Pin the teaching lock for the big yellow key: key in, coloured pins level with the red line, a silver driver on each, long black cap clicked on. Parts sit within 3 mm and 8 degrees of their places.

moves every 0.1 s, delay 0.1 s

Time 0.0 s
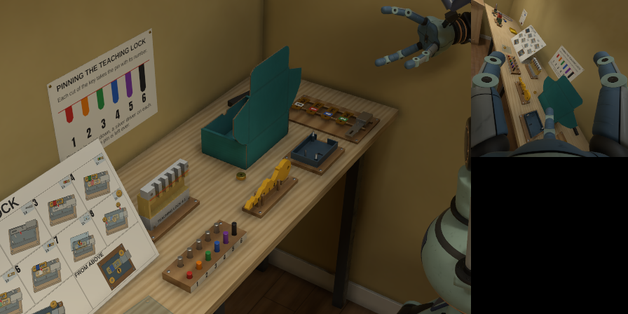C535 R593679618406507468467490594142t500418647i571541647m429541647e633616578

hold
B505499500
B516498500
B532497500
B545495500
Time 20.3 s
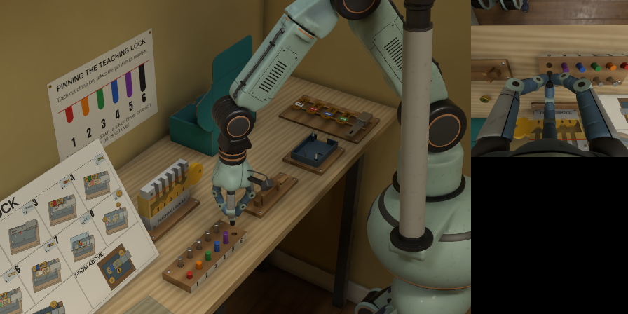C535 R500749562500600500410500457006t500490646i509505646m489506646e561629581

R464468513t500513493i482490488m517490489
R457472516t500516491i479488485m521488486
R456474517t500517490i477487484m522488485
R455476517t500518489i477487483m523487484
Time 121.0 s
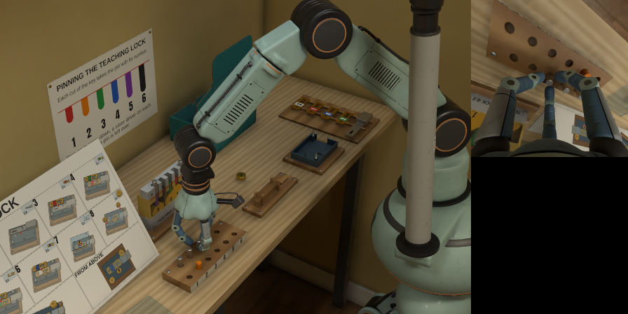C535 R482764549500600500444500417018t500484647i516509647m485509647e544645569

Ri495497500m504497500
Ri496497500m504497500
R500499500t500505497i494496496m506497496
R500492500t500514492i483491489m516491489
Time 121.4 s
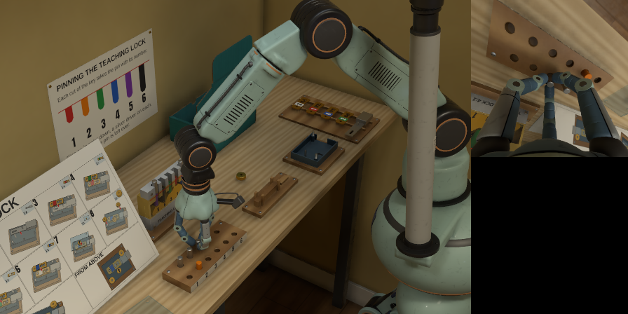C535 R482764549500600500444500417009t500489647i512506647m488507647e544645569

R499482500t500518489i478488484m521488485
R498471501t500515491i481490487m519490488
R497463504t500516491i479488485m520489486
R490461514t500516490i477488484m522488485
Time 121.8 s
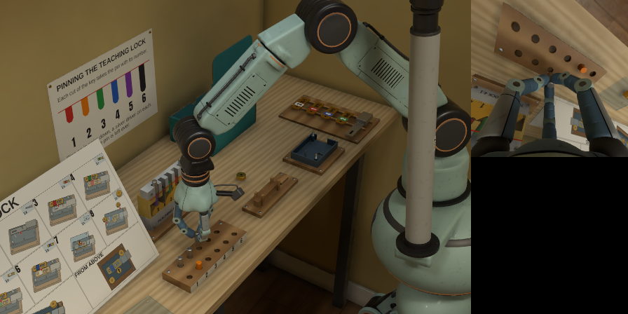C535 R481757549500600500444500417005t500491645i510505646m489505645e547642570

R482462524t500513492i480489485
R477465529t500512493i481489486
R475467531t500496502i499500500m499500501
R474471533t500503499i491495495m508495496
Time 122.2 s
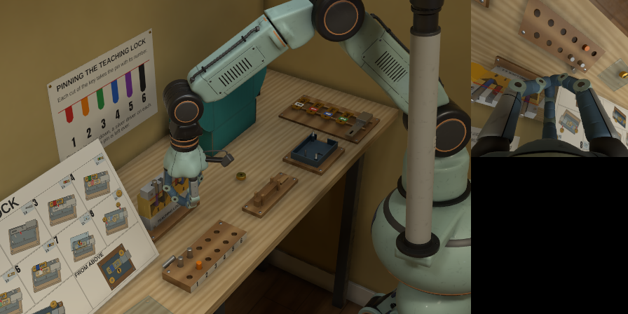C535 R475740558500600500444500417000t500496643i507504644m493504644e550638575

R474476534t500510494i483490488m516491489
R475488533t500512493i481490487m518490487
R478501529t500496502i501501501m498501501
R485509519t500497501i500501500m499501500
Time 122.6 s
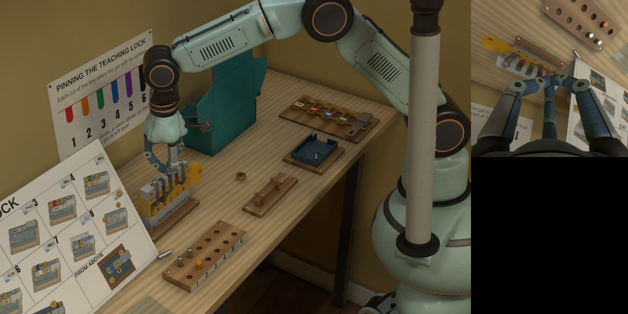C535 R464730573500600500444500417000t500495644i506503644m494504644e546642580

R493511509
R498507503m501500500
Rt500502499i496498498m504498498
R500500500t500509496i488493493m512493493
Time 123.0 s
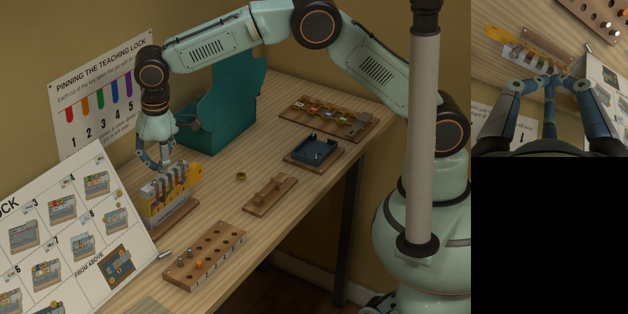C535 R460734578500600500443501417001t500492645i508505645m492505645e542646582

Rt500515491i480489486m519489486
Rt500510495i487493492m512493492
Rt500502499i496498498m504498498
Rt500498501i501501501m499501501
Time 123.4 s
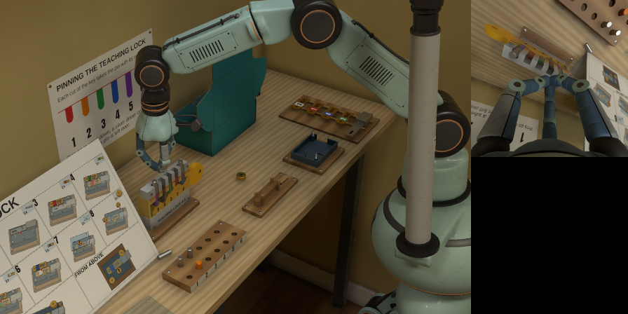C535 R460734578500600501444501417000t500494644i506504644m494504644e542646582

Ri501501500
hold
hold
Rt500505497i493496496m507496496
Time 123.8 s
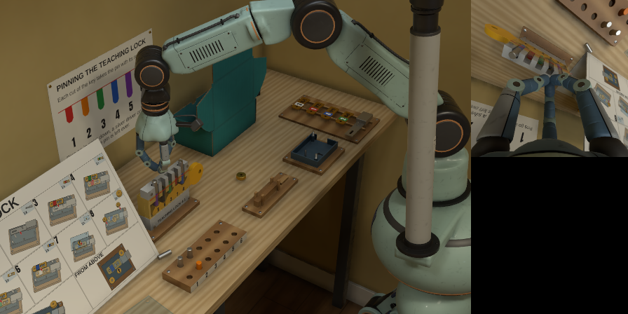C535 R460734578500600501444501417001t500492645i508505645m493505645e542646582

Rt500510494i486492491m513493491
Rt500512493i485492490m515492490
Rt500505498i492496495m508496495
Rt500480508i513508506m487508506
Rt500452509i543525509m457525509
Rt500437505i561535504m439535504
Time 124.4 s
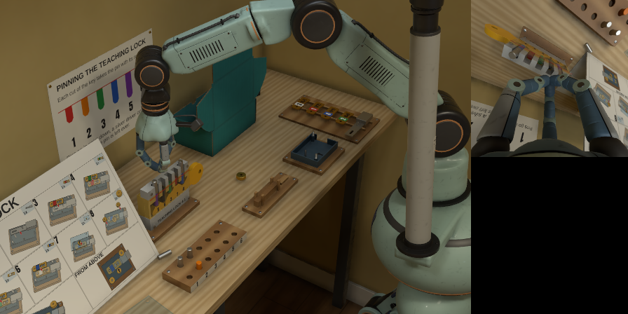C535 R460734578500600501444501417009t500485648i510506646m490506646e542646582

Rt500448497i547527500m453527500
Rt500470495i530517494m470517494
Rt500484495i515508494m485508494
Rt500491497
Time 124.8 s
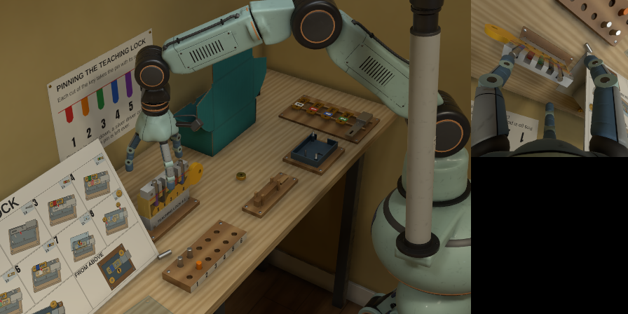C535 R460734578500600501444501417133t500425649i564537650m436537649e542646582

Rt500493498
hold
Rt500501500i498499500m502499500
R501500497500501500500t500513500i489494500m511494500
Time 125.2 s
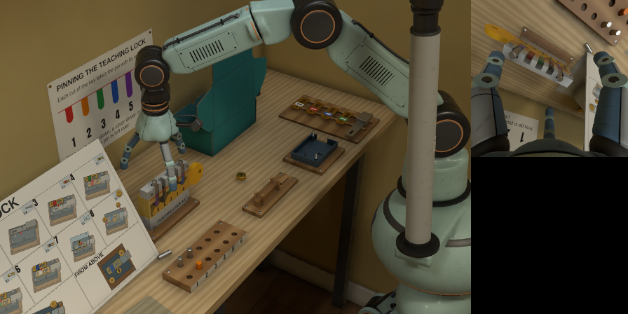C535 R460734578500600501444501417142t500417647i571541646m429541646e542646582

R502500492500503500500t500513500
R503500488500505500500t500510499i490494500m510494500
R504500486500506500500t500507500i491495500m510494500
R504500486499507500500t500506500i490494500m510494500
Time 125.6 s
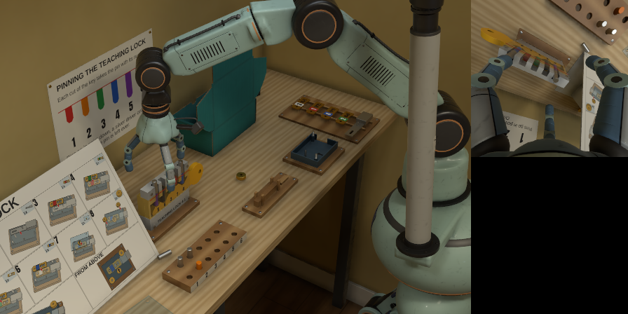C535 R460734575500600501440500420123t500429647i560535647m440535647e543646581

R504500486499507500500t500506500i490494500m510494500
R504500486500507500500t500506500i490494500m510494500
R504500486500508500500t500507500i490494500m510494500
R504500485500509500500t500508500i490494500m510494500
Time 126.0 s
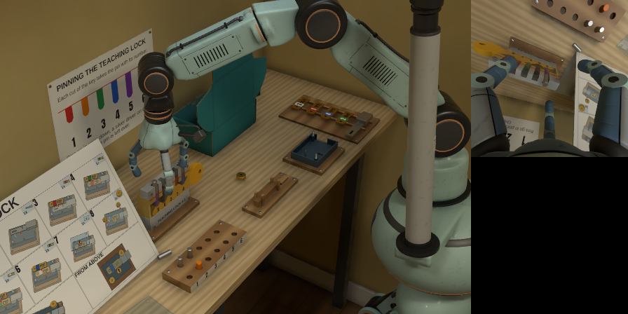C535 R462734569500600500432500427101t500437647i549528647m451528647e544644579

R504500486500509500500t500509500i490494497m510494496
R503500486500509500500t500509499i490494492m510494492
R504500486499509500500t500509500i490494489m511494488
R504502486499508500500t500509499i490494488m511494489
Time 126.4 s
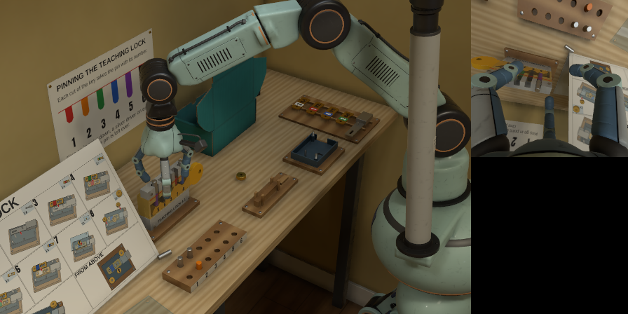C535 R464734562500600500421500438071t500448647i534520642m466519642e545643575

R504503486500508500500t500512494i490495493m510495493
R503504486500508499500t500512490i490495496m509495497
R503505487500508500500t500512488i491495499m510494499
R502508488500507500500t500512491i495497499m505497499
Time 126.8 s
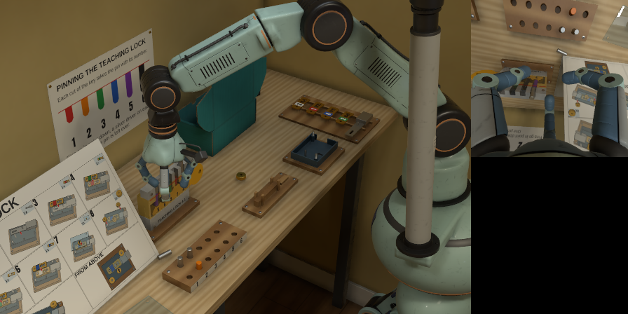C535 R465735556500600500415500447047t500461642i524514633m476514633e545644573

R502510489499506500500t500509495i496497500m505497500
R502511491499504500500t500507498i496498500
R502512493500503500500t500505499i497498500
R501514495t500505500
